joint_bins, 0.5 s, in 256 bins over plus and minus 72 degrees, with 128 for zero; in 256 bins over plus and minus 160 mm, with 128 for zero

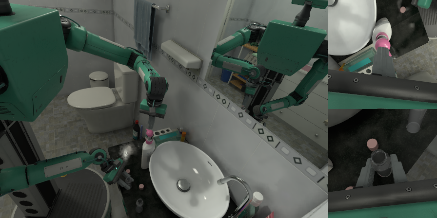R joints -17 -1 -30 100 -51 -55 64, 433 -96 38, 71 -22 -67, -31 -95 -2, 30. L joints 64 26 -75 106 70 -95 -30, 514 45 297, -2 -7 -100, -97 26 0, 0. Torso joints 738. Base. Camera 487 -559 852, 10 80 -60, 99 -3 13

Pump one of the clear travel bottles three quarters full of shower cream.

127 127 127 137 130 122 120 56 128 128 128 128 128 128 128 0 128 128 128 128
